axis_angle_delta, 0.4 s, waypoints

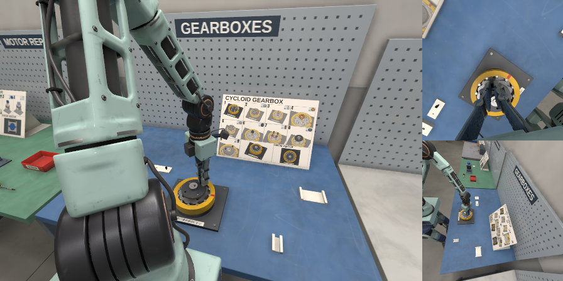R 394 36 100, 0 0 -100, -63 -78 0, 9. Base. Camera -72 -148 584, 80 25 -54, 28 -96 -3

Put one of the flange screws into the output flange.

position: -0.5 -0.2 -0.1; rotation: -0.01 0.00 -1.00 49.8; gripper: 2.4
